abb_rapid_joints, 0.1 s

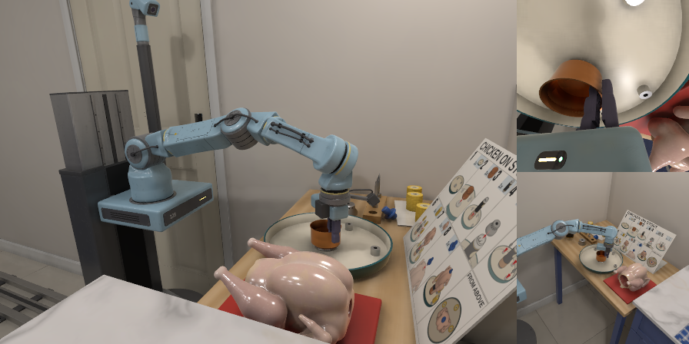R joints -2 75 -49 40 21 93 80, 755 -144 48, 0 1 -100, 70 -72 0, 4. Torso joints 471. Base. Camera 899 -835 401, -42 87 -26, 91 42 -5
MoveAbsJ [-1.7,74.9,-49.0,40.4,20.6,93.2,79.6], vmax, fine, tool0;
g_MoveTo 4.1;
Set_torso [470.8];
Set_base [0.0,0.0,0.0];

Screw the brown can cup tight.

MoveAbsJ [-1.6,75.1,-49.3,40.1,20.7,93.5,81.0], vmax, fine, tool0;
g_MoveTo 0.1;
Set_base [0.1,0.0,0.0];
